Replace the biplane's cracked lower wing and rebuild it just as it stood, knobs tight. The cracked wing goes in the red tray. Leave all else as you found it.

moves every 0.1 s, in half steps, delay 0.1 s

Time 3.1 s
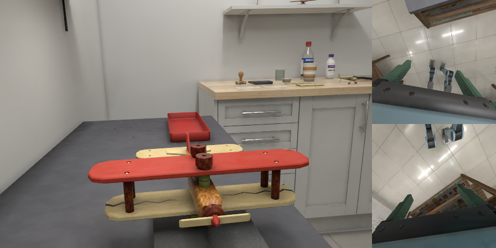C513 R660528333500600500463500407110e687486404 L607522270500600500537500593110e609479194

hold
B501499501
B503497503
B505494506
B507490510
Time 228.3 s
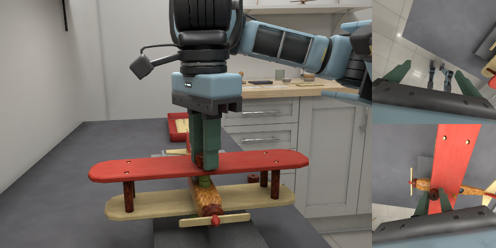C513 R506536351500600500463500593024e522484426 L555522292500600500464500593110e608479238

R500500500500612500500
R500500500500612500500
R500500500498610501500
R500500500498610501500
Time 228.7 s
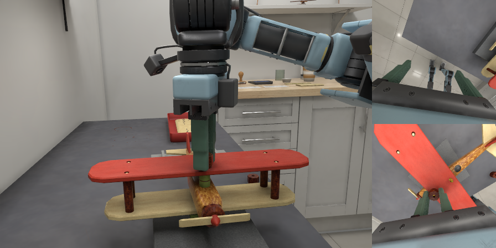C513 R506536351500600501545500589024e522481425 L555522292500600500464500593110e608479238

R500500500500586500500
R500500500500542500500
hold
hold
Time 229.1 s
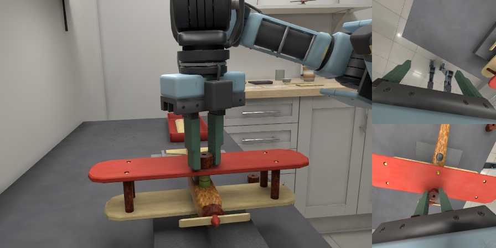C513 R506536351500600501587500549024e523479425 L555522292500600500464500593110e608479238

R500500500500500500510
R500500500500500500509
hold
hold
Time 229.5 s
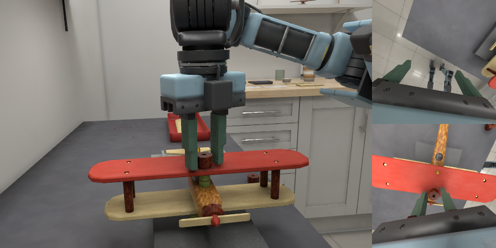C513 R506536351500600501587500549033e523479425 L555522292500600500464500593110e608479238

R500500500500492500500
R500500500500454500500e500500500
R500500500500412500500
R500498500500392500500
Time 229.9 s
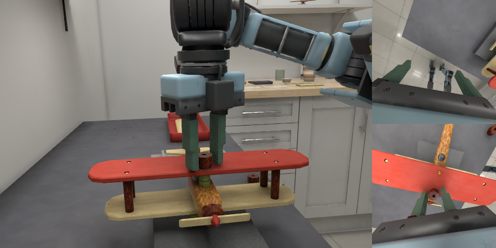C513 R506536351500600501579500561033e523479425 L555522292500600500464500593110e608479238

R500500500500390500500
R500502500500390500500
R500500500500390500500e497508500
R500500500501388502500
